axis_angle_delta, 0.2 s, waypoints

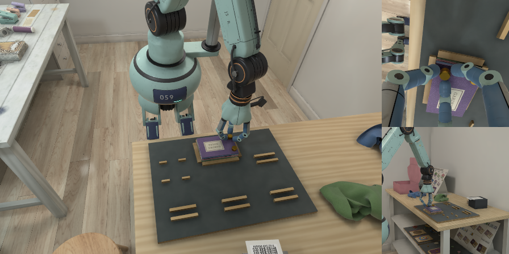R 380 156 56, 0 -1 -100, 96 -29 0, 19, tips 0 -18 146, 16 9 147, -15 9 147. Base. Camera 848 -93 615, -68 16 -72, 19 98 4

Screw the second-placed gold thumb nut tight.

position: -0.1 0.0 0.0; rotation: 0.01 0.02 1.00 29.0; gripper: 1.9; thumb: 0.0 0.0 0.0; index: 0.0 0.0 0.0; middle: 0.1 0.0 0.0
base: 0.0 0.0 0.0
